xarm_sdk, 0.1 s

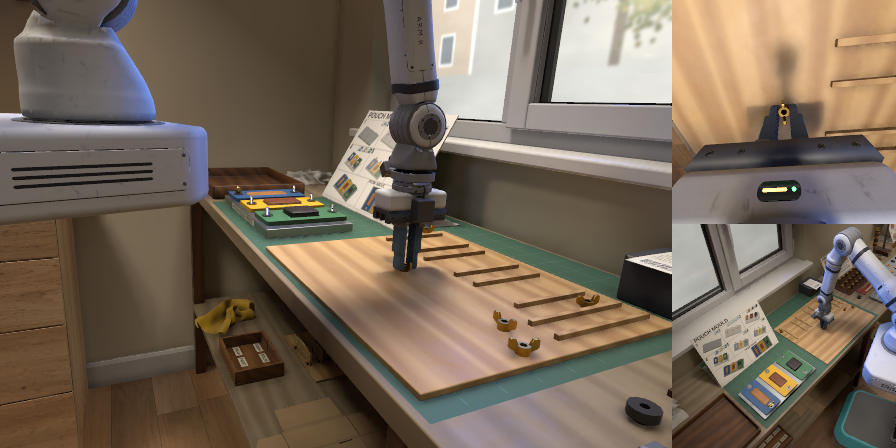R 482 -161 25, -1 0 -100, 96 -27 0, 15. Base. Camera -95 -633 270, 64 73 -24, 76 -65 5
arm.set_servo_cartesian([482.1, -161.0, 25.5, -179.7, 0.2, 74.6])
arm.set_gripper_position(114)
base.move(0.0, 0.0, 0.0)

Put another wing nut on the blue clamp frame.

arm.set_servo_cartesian([482.4, -159.0, 51.2, -179.7, 0.2, 74.3])
arm.set_gripper_position(0)
